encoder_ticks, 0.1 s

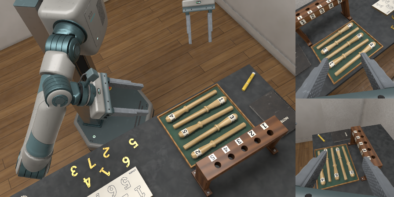R joints 0 77 58 129 -75 90 22, 429 -449 509, 73 34 -59, 35 -93 -11, 80. L joints 67 25 -47 113 -99 84 -3, 581 -37 338, 16 -67 -72, -98 -19 -4, 71. Torso joints 745. Camera 609 -878 1281, -18 48 -86, 98 18 -10
2044,2919,2713,3519,1194,3073,2294,80,2814,2327,1513,3336,916,3000,2016,71,745

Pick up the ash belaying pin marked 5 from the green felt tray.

2035,2903,2700,3532,1179,3050,2348,70,2835,2269,1440,3279,882,3017,1899,60,745
